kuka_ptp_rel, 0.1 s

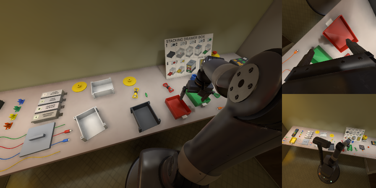R joints 15 15 97 0 67 -15, 413 -95 126, 0 0 -100, 0 100 0, 110. Torso joints 392. Base. Camera 17 160 613, 64 6 -77, 9 -100 0

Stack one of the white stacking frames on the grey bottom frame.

PTP_REL {A1 -0.07, A2 -0.07, A3 0.05, A4 -0.02, A5 -0.01, A6 0.08}
SET_base({forward -2.5, left 6.1, turn_left 0.00})
